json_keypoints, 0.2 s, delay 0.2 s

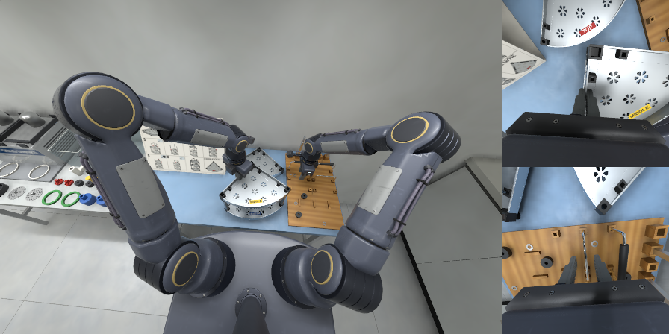R 490 -211 71, 0 0 -100, 100 0 0, 32. L 389 83 181, -2 0 -100, -57 -82 1, 3. Base. Camera 44 5 785, 55 4 -84, 8 -100 0
{"right": {"points": [490.3, -211.4, 190.8, 464.0, -210.8, 70.8, 516.2, -210.9, 70.7]}, "left": {"points": [391.2, 83.3, 300.5, 382.9, 73.7, 180.6, 395.9, 92.2, 180.4]}, "base": [0.0, 0.0, 0.000]}

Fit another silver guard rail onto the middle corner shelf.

{"right": {"points": [490.4, -212.0, 178.9, 480.1, -211.5, 58.9, 500.3, -211.3, 58.9]}, "left": {"points": [390.2, 83.8, 297.9, 376.8, 67.3, 178.2, 399.6, 99.7, 177.7]}, "base": [0.0, -0.1, 0.000]}
